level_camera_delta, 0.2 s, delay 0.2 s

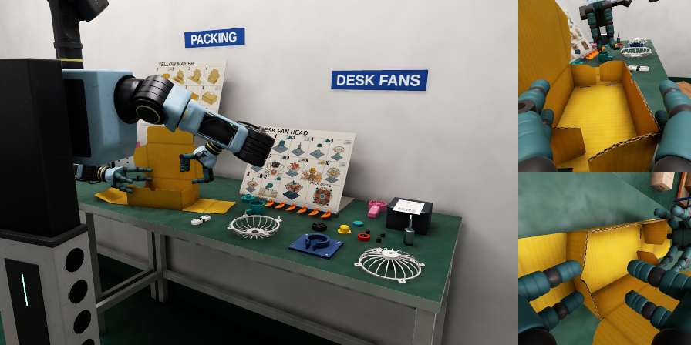R -251 342 1298, -63 77 8, -72 -63 29, 41, tips 19 -29 113, 19 28 113, -19 28 113, -19 -29 113. L -446 368 1358, 96 9 -27, -27 8 -96, 112, tips 19 66 131, 19 -66 131, -19 -68 130, -19 68 130. Base. Camera 455, 0 24 97, 100 0 0

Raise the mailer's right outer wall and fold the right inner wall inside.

R585533502502497459501t500500500i500500500m500500500r500500500 L500510501493500501500t500500500i500499499m500506503r500495502 B500500500
